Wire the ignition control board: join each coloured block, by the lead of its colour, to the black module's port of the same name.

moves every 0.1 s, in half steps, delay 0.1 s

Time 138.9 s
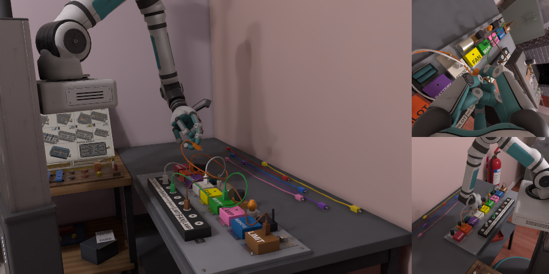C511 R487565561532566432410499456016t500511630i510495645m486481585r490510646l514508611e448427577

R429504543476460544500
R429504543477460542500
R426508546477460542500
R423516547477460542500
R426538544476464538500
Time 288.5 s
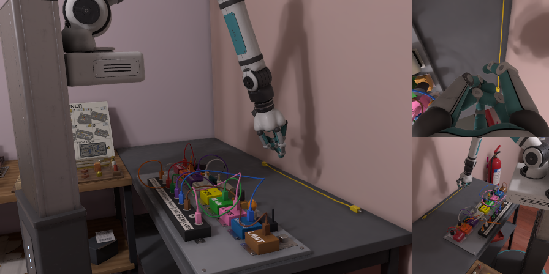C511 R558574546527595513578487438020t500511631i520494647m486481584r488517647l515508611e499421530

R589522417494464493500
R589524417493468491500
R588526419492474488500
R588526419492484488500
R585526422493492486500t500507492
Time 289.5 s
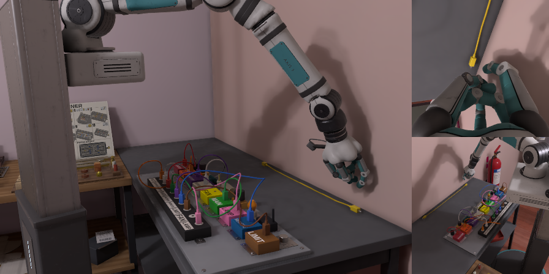C511 R601589507537592513590469468020t500511631i520494647m486481584r488517647l515508611e510455507

Rt500507492
R497496501
hold
hold
hold
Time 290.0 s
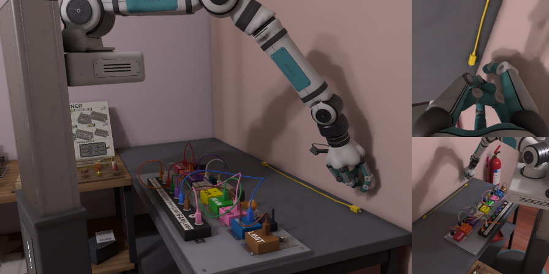C511 R603591506538591513589467467020t500511631i520494647m486481584r488517647l515508611e510458506

R497498503
R496496505
R497496503t500507492
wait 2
R501512503
R505526504
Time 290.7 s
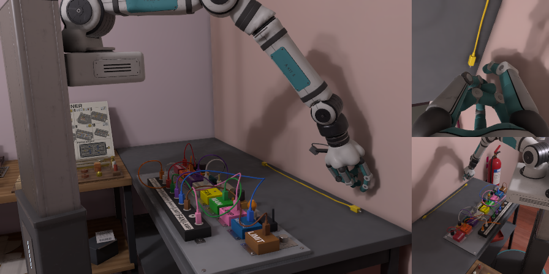C511 R603591507538591513589467467020t500510631i520494647m486481584r488517647l515508611e510458506

R508542507
R510546506t500507492
R507548505
R503542503501502498500
R499530502
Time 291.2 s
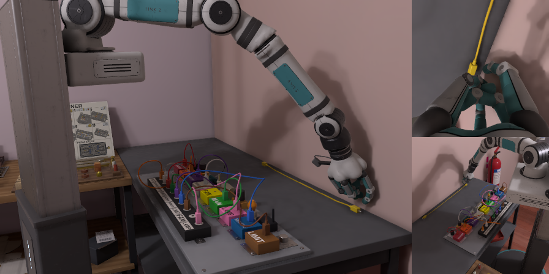C511 R605602508538592513589467467020t500511631i520494647m486481584r488517647l515508611e510471507

R496518500
R481508494
R463502490
R456498487t500507492i499499500r499499500
R454498486r498498500
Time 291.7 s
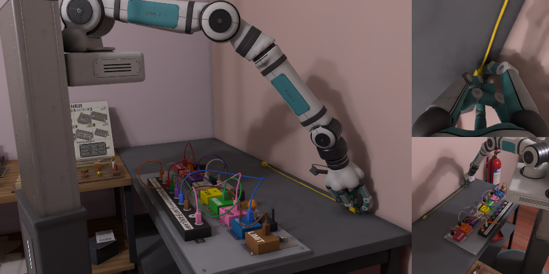C511 R602607507539591513588467466020t500511631i520494647m486481584r489517647l515508611e510473507

R455498488i498498500
R459496490r498498500
R474484494i498498499r498498499
R492470499498498499500i499500499r499500499
R500458506496488500500t500507492i501501500r501501500
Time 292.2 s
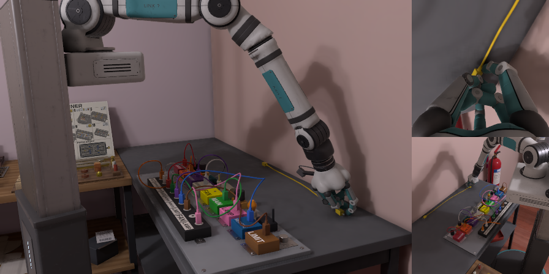C511 R592606504539591513588467466020t500511631i518492647m486481584r487515647l515508611e510465504

R497458514494476504500
R496464516489462506500r501501501
R496472516484450509500
R493478517480446512500
R493480519478446513500t500507492
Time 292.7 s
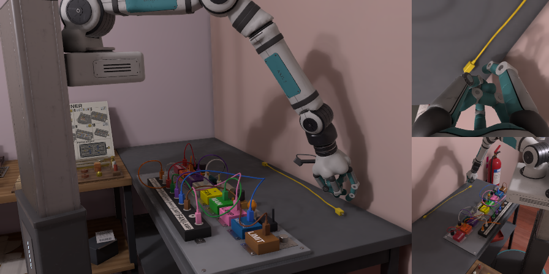C511 R592597507532594514595469494020t500511631i519493647m486481584r487516647l515508611e510457506

R493482519474448511500
R491482518471450512500t500507492
R493484519469452513500
R493484519467452513500
R491486518467454513500
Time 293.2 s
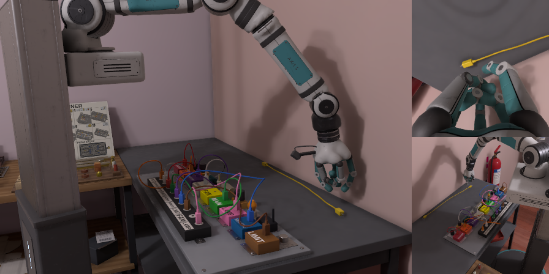C511 R590593512516599502588485545020t500510632i519493647m486481584r488516647l515508611e511456513

R491486518465456512500
R491488518463456511500
R490488520461456510500t500507492
R490490520460456510500
R490492520460460510500
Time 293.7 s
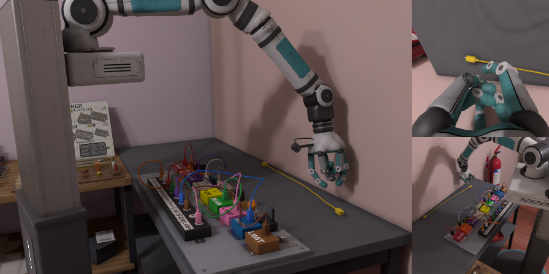C511 R588590516510596475562514578020t500511631i519493647m486481584r488516647l515508611e510456525

R492498514465466507500
R494506509470472505500
R496518500480482503500t500507492
R498522495489490500500
R499514493t500507492
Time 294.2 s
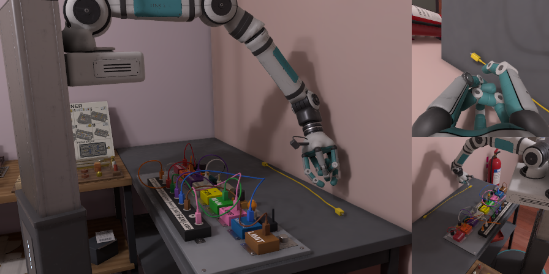C511 R587590519515586451536541584020t500511631i519493647m486481584r488516647l515508611e509462535

R500504496
hold
hold
hold
hold
Rt500507492
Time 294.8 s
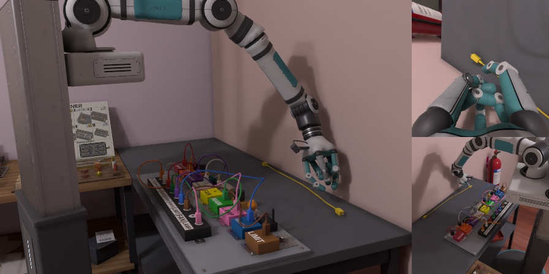C511 R587593518516585450535542584020t500511631i519493647m486481584r488516647l515508611e509464535

R499498497
hold
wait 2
R488490497501500503500t500507492
R479480494504500506500
R470470488513500512500t500507492
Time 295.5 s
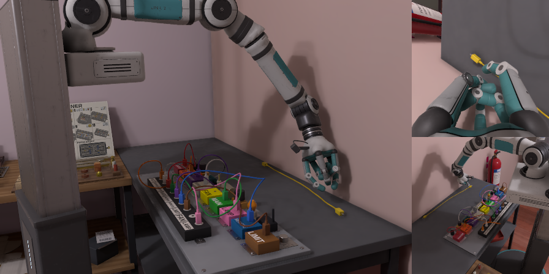C511 R587592517515586451534542584020t500511631i519493647m486481584r488516647l515508611e509463534

R465464486523502518500
R458456481534502518500
R452452479543500517500
R449448477545500512500
R448450479543500506500
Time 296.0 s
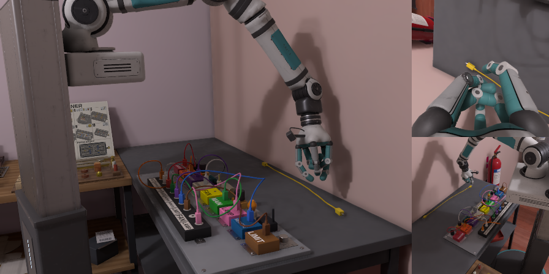C511 R577583514503596472530526592020t500511631i519493647m486481584r488516647l515508611e509445525

R452454481533502503500t500507492
R457460483526502500500
R466468488515502500500
R475476492506502502500
R486486499
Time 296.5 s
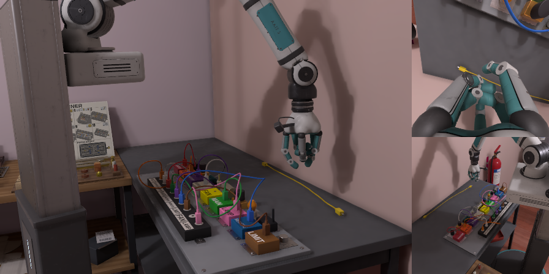C511 R565572510501600499531501595020t500511631i519493647m486481584r488516647l515508611e503428513

R494494500t500507492
hold
Rt500507492
hold
B507498500
B516496500
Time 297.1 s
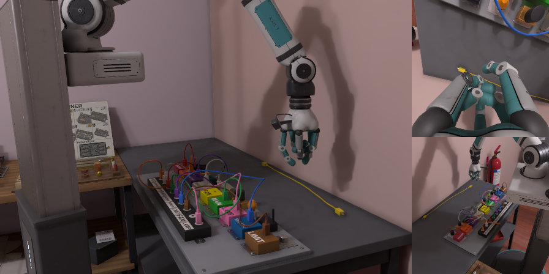C511 R564571510500600499531501595020t500510632i519493647m486481584r488516647l515508611e503426513

B523494500
B521495500
Rt500507492 B512497500
hold
hold
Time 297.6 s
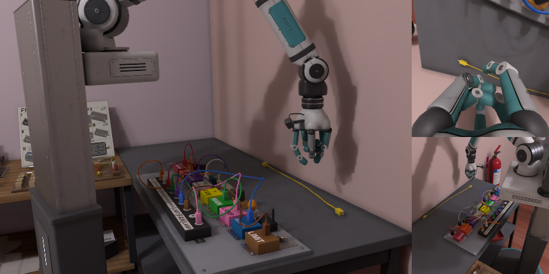C511 R573571513499600499531501595020t500511631i519493647m486481584r488516647l515508611e511426516

hold
hold
Rt500507492
hold
Rt500507492
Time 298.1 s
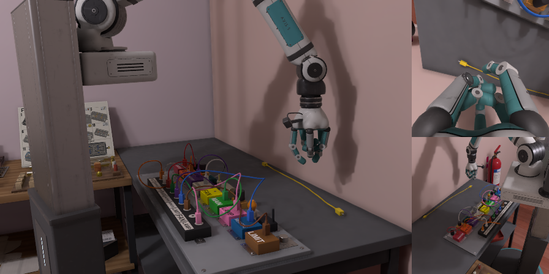C511 R572571512500600499531501595020t500511631i519493647m486481584r488516647l515508611e511426516

hold
hold
R507508505498500499500
R515518510494500500500
R521524513487502501500
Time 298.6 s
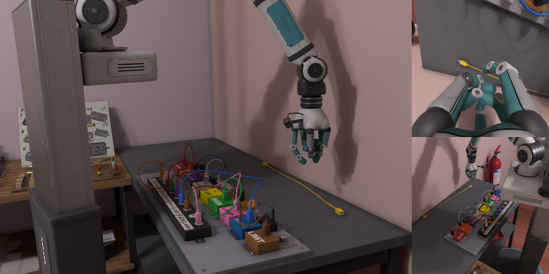C511 R573571513500600499531501595020t500511631i519493647m486481584r488516647l515508611e511427516

R523526513480504503500t500507492
R526532517470506501500
R529536520463508496500
R530540521459508490500
R529542518457508485500
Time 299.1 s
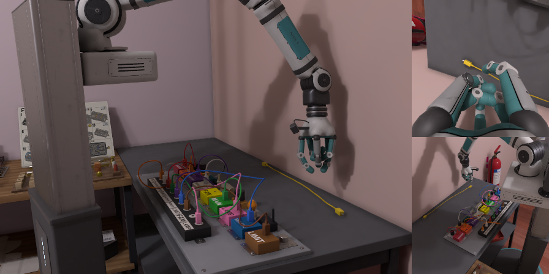C511 R580580516499597477535522591020t500511631i519493647m486481584r488516647l515508611e516440526

R523542512462508483500t500507492
R516540502471506482500
R509534495482504486500t500507492
R502528490490504492500
R499516493
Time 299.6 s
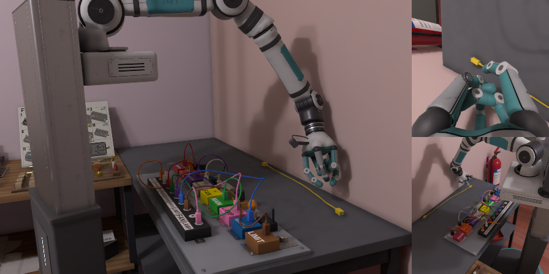C511 R586591518508586449545542579020t500511631i519493647m486481584r488516647l515508611e518457537

hold
hold
hold
R504506489494500500500t500507492
R510518476486500499500
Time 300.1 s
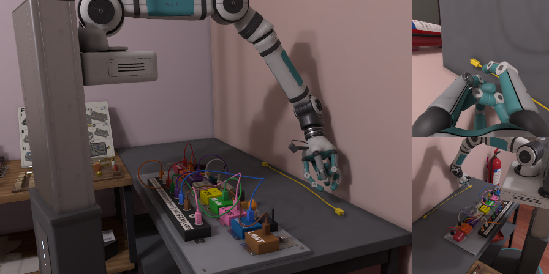C511 R586593517509585447546543577020t500511631i519493647m486481584r488516647l515508611e518460537

R512534464477500497500
R514542458474500494500
R510544463478498496500
R506538474486498497500t500507492
R501526486493500497500
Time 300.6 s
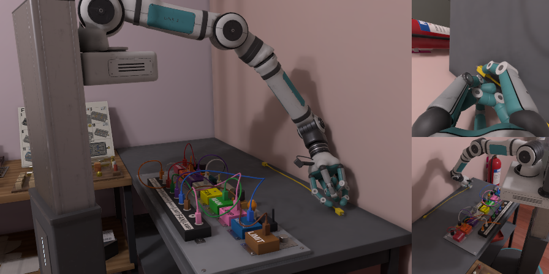C511 R590603507511573433547556568020t500511631i519493647m486481584r488516647l515508611e517478536

R499516491t500507492
R498506495500500500500
hold
Ri501501500r501501500
Rr502502500
Ri490504499r504499500
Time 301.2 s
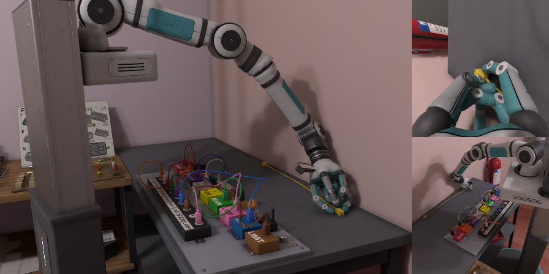C511 R590606505512572431548556567020t500511631i519493646m486481584r488516647l515508611e515485535

Rt500507492i483506493r511487494
hold
hold
Ri492506494
Rr508493494
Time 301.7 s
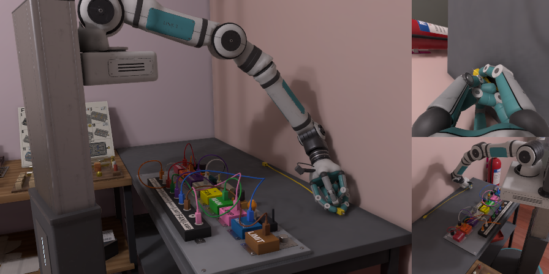C511 R590606505512572431548556567016t500511631i510494645m486481584r491511646l515508611e515485535

hold
hold
hold
hold
R497482501
